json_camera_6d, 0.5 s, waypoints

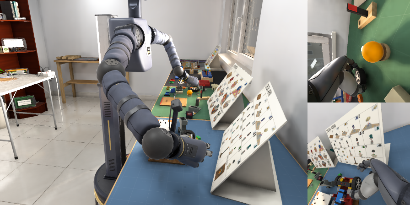R 117 133 671, 2 12 99, 96 29 -5, 69, tips 15 4 124, 24 88 126, 6 88 125, -10 40 66, -22 39 59. L 317 -99 1638, 23 53 82, -94 -12 33, 31, tips 15 -15 124, 16 -78 125, 6 -44 66, -10 -40 59, -21 -40 53. Base. Camera 1216, 0 -94 -33
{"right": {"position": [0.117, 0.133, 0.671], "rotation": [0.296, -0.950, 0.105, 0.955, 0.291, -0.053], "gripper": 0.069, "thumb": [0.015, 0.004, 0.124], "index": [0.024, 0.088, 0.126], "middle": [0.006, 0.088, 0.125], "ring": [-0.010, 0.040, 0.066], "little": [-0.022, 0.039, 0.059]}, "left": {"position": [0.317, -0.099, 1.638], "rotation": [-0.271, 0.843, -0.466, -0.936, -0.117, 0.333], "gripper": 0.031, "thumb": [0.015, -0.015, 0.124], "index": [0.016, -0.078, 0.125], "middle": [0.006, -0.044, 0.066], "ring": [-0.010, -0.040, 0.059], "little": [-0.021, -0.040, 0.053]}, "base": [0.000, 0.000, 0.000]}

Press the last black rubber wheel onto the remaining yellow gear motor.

{"right": {"position": [0.117, 0.133, 0.671], "rotation": [0.295, -0.949, 0.108, 0.955, 0.291, -0.053], "gripper": 0.069, "thumb": [0.015, 0.004, 0.124], "index": [0.024, 0.089, 0.125], "middle": [0.006, 0.088, 0.125], "ring": [-0.010, 0.041, 0.066], "little": [-0.021, 0.039, 0.059]}, "left": {"position": [0.317, -0.137, 1.625], "rotation": [-0.270, 0.843, -0.465, -0.936, -0.116, 0.333], "gripper": 0.017, "thumb": [0.018, -0.049, 0.115], "index": [0.020, -0.044, 0.115], "middle": [0.006, -0.045, 0.063], "ring": [-0.011, -0.042, 0.056], "little": [-0.021, -0.041, 0.051]}, "base": [0.000, 0.000, 0.000]}
